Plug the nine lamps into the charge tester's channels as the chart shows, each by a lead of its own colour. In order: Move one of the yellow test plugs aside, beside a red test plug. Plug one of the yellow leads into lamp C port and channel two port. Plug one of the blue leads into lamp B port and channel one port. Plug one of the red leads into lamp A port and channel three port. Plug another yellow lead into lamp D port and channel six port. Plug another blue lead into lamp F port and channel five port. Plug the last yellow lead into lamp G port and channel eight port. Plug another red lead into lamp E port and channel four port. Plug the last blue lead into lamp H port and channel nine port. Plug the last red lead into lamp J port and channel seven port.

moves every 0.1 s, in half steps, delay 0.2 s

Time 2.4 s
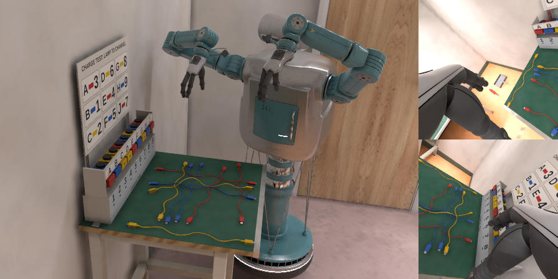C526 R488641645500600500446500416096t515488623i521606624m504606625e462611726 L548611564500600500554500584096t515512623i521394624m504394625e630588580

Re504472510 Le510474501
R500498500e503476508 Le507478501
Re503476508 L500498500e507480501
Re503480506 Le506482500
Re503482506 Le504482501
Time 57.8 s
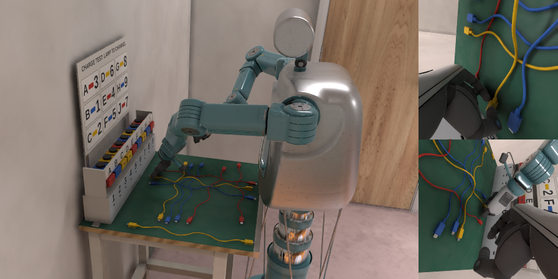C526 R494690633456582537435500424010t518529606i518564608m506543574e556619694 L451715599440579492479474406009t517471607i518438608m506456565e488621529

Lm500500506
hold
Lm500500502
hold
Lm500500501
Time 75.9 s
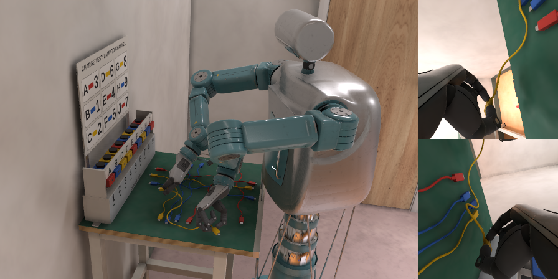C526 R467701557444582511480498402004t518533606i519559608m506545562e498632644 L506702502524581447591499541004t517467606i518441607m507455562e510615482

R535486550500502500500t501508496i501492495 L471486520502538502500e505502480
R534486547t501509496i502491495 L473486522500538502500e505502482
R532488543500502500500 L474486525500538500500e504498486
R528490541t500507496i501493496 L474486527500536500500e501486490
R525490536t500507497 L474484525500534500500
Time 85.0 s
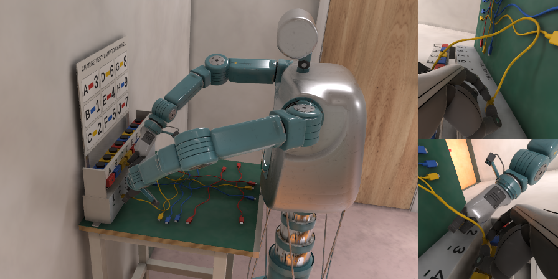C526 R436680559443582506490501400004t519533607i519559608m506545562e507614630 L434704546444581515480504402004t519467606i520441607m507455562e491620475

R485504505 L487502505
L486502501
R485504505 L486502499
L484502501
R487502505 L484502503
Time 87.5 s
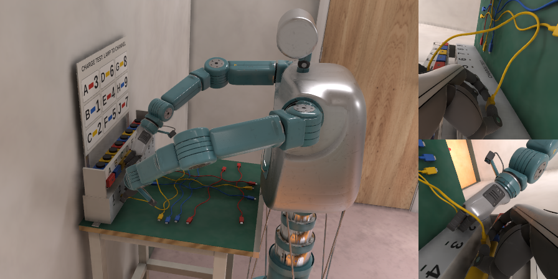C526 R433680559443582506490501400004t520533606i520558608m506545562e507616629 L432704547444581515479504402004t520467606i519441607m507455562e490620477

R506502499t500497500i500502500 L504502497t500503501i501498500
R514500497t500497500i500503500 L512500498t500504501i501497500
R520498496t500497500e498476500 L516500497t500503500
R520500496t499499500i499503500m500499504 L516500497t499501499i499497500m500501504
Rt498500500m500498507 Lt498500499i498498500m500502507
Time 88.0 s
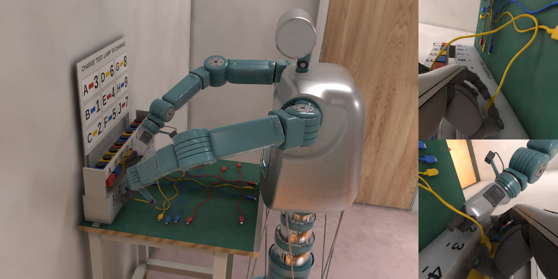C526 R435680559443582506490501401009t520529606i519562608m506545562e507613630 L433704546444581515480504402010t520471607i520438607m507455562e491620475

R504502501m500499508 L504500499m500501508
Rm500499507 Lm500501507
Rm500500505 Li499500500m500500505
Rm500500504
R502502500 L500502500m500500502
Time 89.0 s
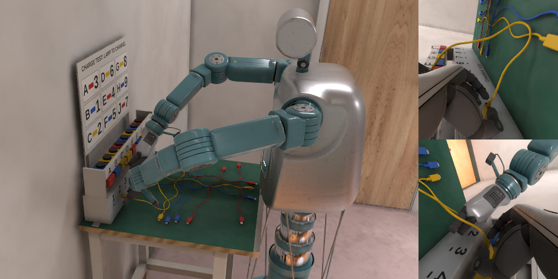C526 R438681559442581506489500401010t518529606i518564608m506543574e508613631 L435705545443581514478501402010t518471606i518436607m507457574e491619475

hold
hold
Rt499505500i500495500 Lt499495500i500504500
hold
Rt500505500 Lt500496500i500504500
Rt500501499i500498499 Lt500498500
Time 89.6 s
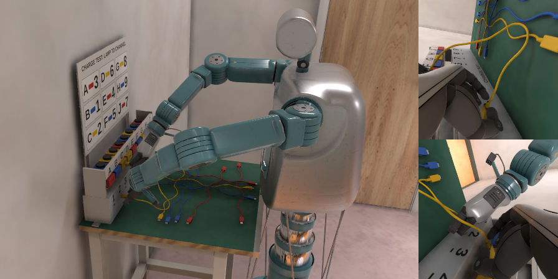C526 R438681559442581506489500401005t517532607i518561608m506543574e508613632 L435705545444581513478501403005t517468606i518438608m507457574e491619475

Rt501504497i501495497m500500498 Lt500501499
Rt501508495i502491495m500500497 Lt501496497i501506497m500500498
Rt500499501i500501501m500500501 Lt501500500i500501500m500500501
Rt500498502m500500502 Lt501497499i501504498m500500499
Rt500497502 Lt500501502i500498502m500500501
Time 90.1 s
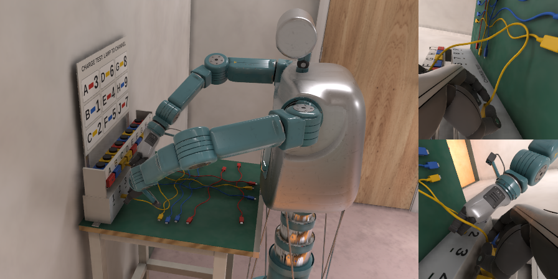C526 R438681559442581506489500401000t518537604i519556606m506543572e508613632 L435705545444581513478501403000t518465605i519443606m507457573e491619475

Rt500499501
hold
hold
R498500500 L498500500
R496500501 L496500499
R494500501502502500500 L494500499
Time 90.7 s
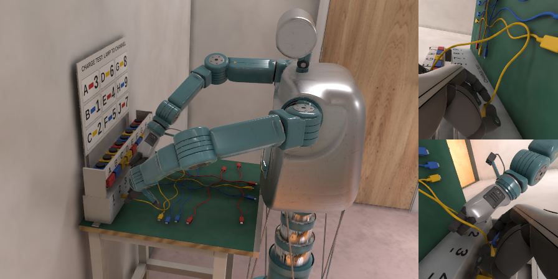C526 R438681559442581506489500401002t518535606i518560608m506543574e508613632 L435705545444581513478501403001t518465606i519441608m507457574e491619475

R492498501500504500500 L494500501500498500500t499500500
R490498502500506500500 L492498501i499499500
R490498502500508500500t498500500 L488498502500498502500
R490498500t497500500 L486498501500498502500
R488498500t496500501
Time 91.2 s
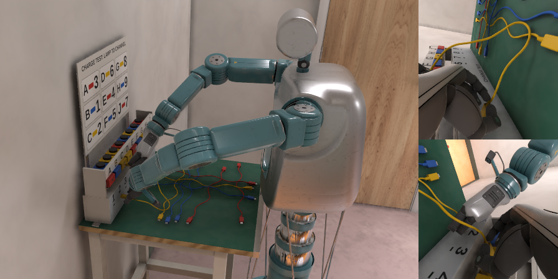C526 R437681559443581509486500401002t520535606i518560608m506543574e508613631 L435705545444582513478501402001t518465606i519441608m507457574e491619475

Rt495500501 L484496499t498500501
R486500503 L482498499
R484500503t493501501 L480498500t497500501
R482498503 L478498500t497501501
R480498504t492501500 L476496500
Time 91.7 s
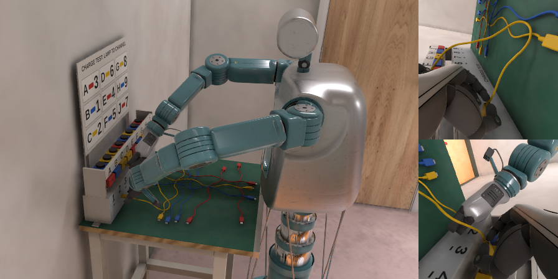C526 R437681559443582510484500401002t521534606i518560608m506543574e508614630 L435705545444581513479501402001t519465606i518441607m507457574e490619476

Rt491501500 L476496500t496501501i499500502
Rt491500500 L480498500
Rt490499501 Li499499502
Lt495501501
R483500505t490499502 Li499498502
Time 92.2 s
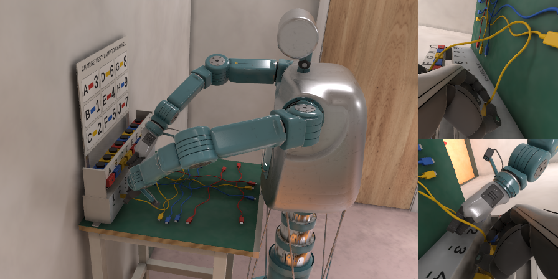C526 R436681559443581510484500401001t520536605i518560608m506543574e507614629 L434705546443581513478501402001t519465606i518442607m507457574e490619476

Rt490499502
hold
Rt490498502 Lt494501501
R487500505t489498502 L482500499
R491500504 L484500499t494502501i499497503
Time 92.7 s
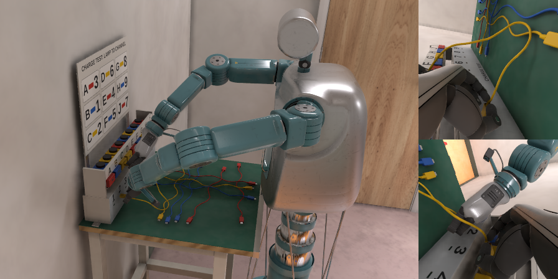C526 R437681559443582509484500401001t519536605i518560608m506543574e507614629 L434705546443581513478501402001t519465606i518442607m507457574e490619476

Rt489498502 L480500502498494500500t494502501
L476500502498490500500t494502501i499497502
Rt491498502 L474498505500486502500
L475500507500486502500
hold
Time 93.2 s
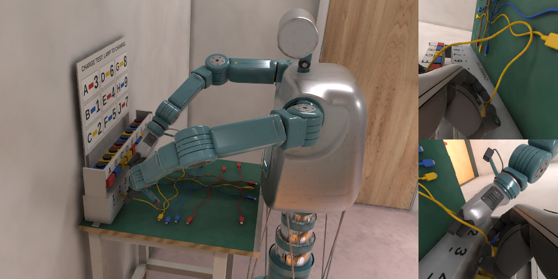C526 R437681558443581509484500401001t516535606i518560608m506543574e507614630 L434705546443582510484501401001t518465606i518442607m507457574e490619476

Rt492498501 L474498503
L474498503i498496503
Rt493498501 L474498505i498495503
hold
L472496503
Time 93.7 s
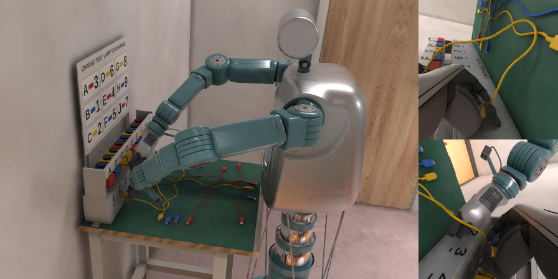C526 R437681558443581510484500401002t516535607i518560608m506543574e507614630 L434705546443582508487501401002t518466606i518442607m507457574e490619476

Rt494498501 Lt494500502
Li498495504
Rt494497501
Rt494497501 Li498495504
Li498494504
R489500504t495498501 L476498502
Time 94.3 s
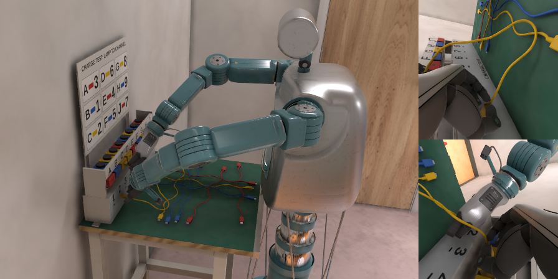C526 R437681558443581510484500401002t517535606i518560608m506543574e507614630 L434705546443582508487501401002t518466606i518441608m507457574e490619477

R492500503 L484498501t494500501
R496500503t495498500 L490500500
R500498502t496498500 L498500500i500501499
R500498500t496492501i499505500 L500500500t493506502i500499496
Rt497492501 Lt495507502
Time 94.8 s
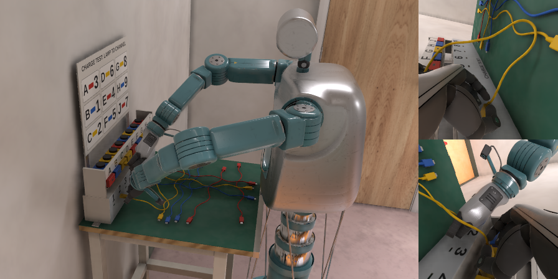C526 R437681558443581510484500401002t515534606i518560608m506543574e507614630 L435705546442581508487501401004t516465607i517436611m507457574e490619475

R498500500t498492501 Lt496508502
Rt501497501 Lt498506501
Rt504501500 Lt499505501
Rt504503500 Lt503501499
R502500500t503503499 Lt504498498
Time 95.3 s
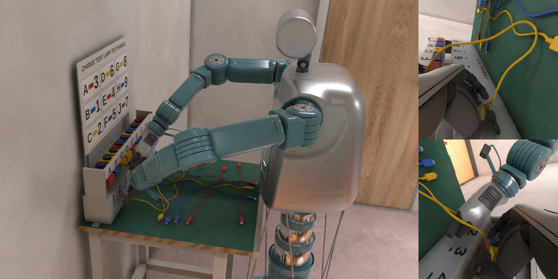C526 R437681558443581510484500401012t514526607i518564608m506543574e507613630 L434705546442581508487500401012t512473608i517435608m507457574e491619475

Lt504497498
hold
hold
R504496499 L511488496
R508490501 L521476490
R513486502 L528464476
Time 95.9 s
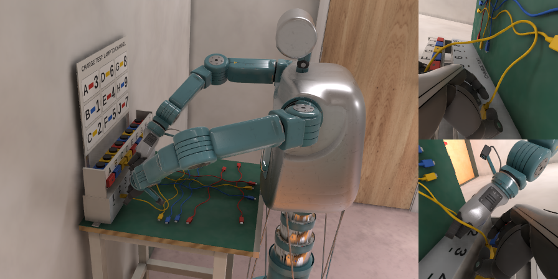C526 R438681558443581510484500401010t517529606i518564608m506543574e508613631 L435705546442581508487500401010t517471606i517435608m507457574e491618475

R515484503 L535458467500498500500
R518486507 L546460465500488500500
R521486512 L553464470500476500500
R524488518 L552474482500466498500
R527490524 L546484496500462498500e516512475
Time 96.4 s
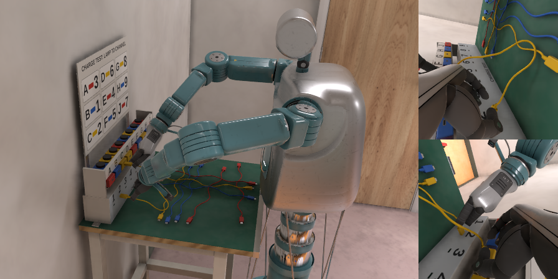C526 R441677559443581510484500401010t517529606i518564608m506543574e508611635 L444696539442581504493500400010t517471606i517435608m507457574e496609463

R527498527 L542490505500462500500e512536479
R530502531500498500500 L542494505500462500500e506540491
R532508533500496500500 L540494505500460500500
R535510536500496498500 L540494505500460500500
R536514538500496498500 L540494505500460500500
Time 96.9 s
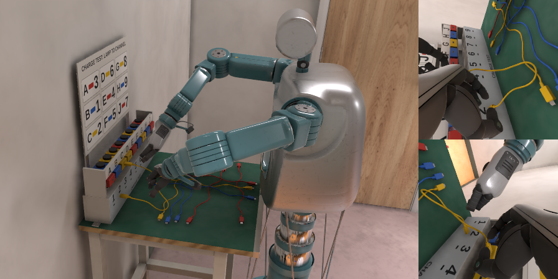C526 R449676566442581509485500401010t517529606i518564608m506543574e511611646 L456692537444582485527501404010t517471606i517435608m507457574e499616460

R535514536500496498500 L540494505500462500500
R535516536500496498500 L540494505500462498500
R535518536500496500500e519502539 L542496505500460498500e477520549
R533520537500496500500e521504537 L542500505498460500500e474522556
R529522537500494498500e521510535 L542500505498460500500
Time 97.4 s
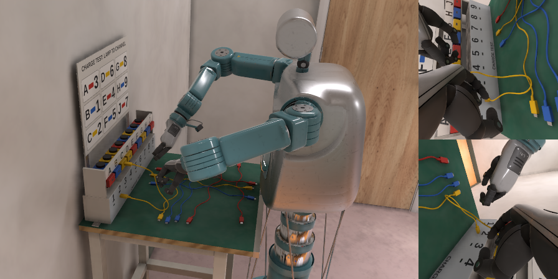C526 R458679575442582507489500401010t517529606i518564608m506543574e516613657 L467690538454582467558500419010t517471606i517435608m507457574e494622468

R525530536e520516533 L543502502498460500500e481528561
R516536534500496500500e517518525 L543504502498460500500e483526562
R507542527500496500500e511522514 L543504502498462500500e489530561
R498546521e505526505 L541504503500460500500e492534556
R488548512e499526496 L541506503500460500500e491520561
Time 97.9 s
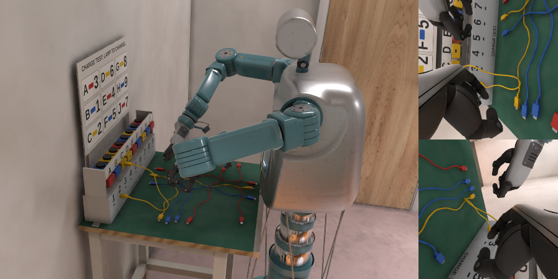C526 R464687584442582504493500400010t517529606i518564608m506543574e521617665 L479691538468582452583500445010t517471606i517435608m507457574e489629483

R481548508e494526487 L541506503500462500500e484480578
R478542504500498500500e493522483 L541504503498462500500e480448591
R478538502 L541502501498460500500e486446590
R480536502 L541504501500460500500e494462578
R480534500 L541504501500460498500e499474563
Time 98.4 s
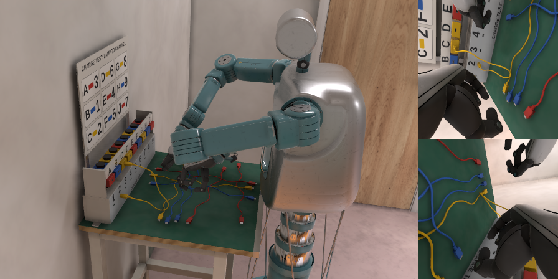C526 R460699587443582503494500400010t517529606i518564608m506543574e520623662 L490692538486582445597501476010t517471606i517435608m507457574e486624503

R482530499 L541504501500460498500e504486554
R484524501 L543504502500460498500e507494548
R488522500 L544506508500460498500e509496547
R488520500 L543508514500460500500e511496551
R490518500 L544508520500460500500e512510545
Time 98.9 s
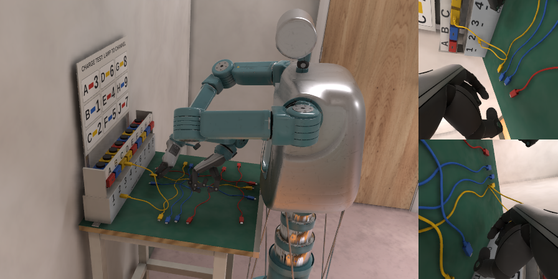C526 R455707587443582503494500400010t517529606i518564608m506543574e518627657 L502693538507582443599500512010t517471606i517435608m507457574e487620518

R492512501 L548510528500460500500
R496506501 L547510536500462498500
L546512540500462498500e519530537
L546512542500462500500e519526537
L548512542500460500500e521528535
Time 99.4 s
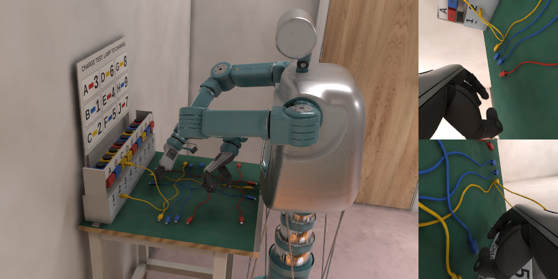C526 R454710587443582503494500400010t517529606i518564608m506543574e517628656 L515696546526582449589500546010t517471606i517435608m507457574e491626528

L548512542500460500500
L546512542502462500500
L546514542502462500500
L546514540500460500500e521540516
L546518538500462500500e523544514
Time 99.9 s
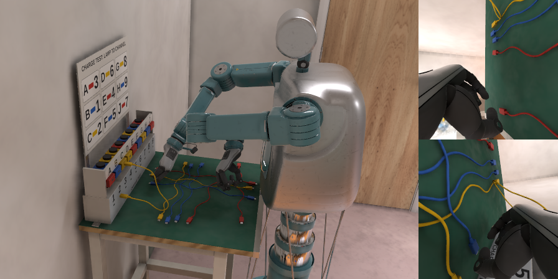C526 R454710587443582503494500400010t517529606i518564608m506543574e517628656 L528699557542582461567500574010t517471606i517435608m507457574e496634536

L545524534500464500500e519508525
L540530529502470498500e514466542
R500500500 L531534525502474500500e512452545
L521534516502478500500e510470533
L516530509500484500500e510490521
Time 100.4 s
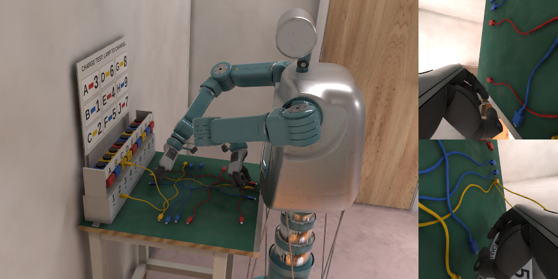C526 R454710587443582503494500400010t517529606i518564608m506543574e517628655 L540705567552582476541500591010t517471606i517435608m507457574e501633544

L509518504500492500500e506498509
hold
L500502500
hold
hold
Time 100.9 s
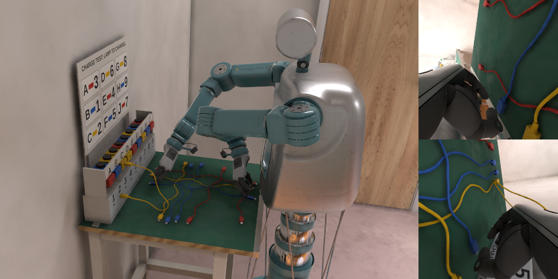C526 R454710587443582503494500400010t517529606i518564608m506543574e517628656 L543710569554582482532500595010t517471606i517435608m507457574e503632547

R500510500502500500500 L500510500
R500522502 L500520498e503520493
R500528502 L498526498e504530491
R500528502 L498526498e506530491
R498522500 L500522500e507526493
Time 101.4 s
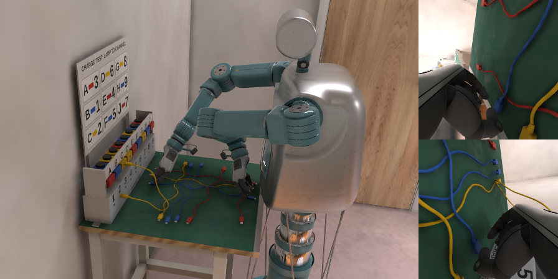C526 R454713587443582504494501400010t517529606i518564608m506543574e517630655 L543713569554582482532500595010t517471606i517435608m507457574e503636546

R500518500 L500518500e505522493
Le503518493
R500506502 L498506500
Rt500502500i500497500 Lt500499500i500502500
Rt501504500i501495500 Lt501493498i501507498m500500498
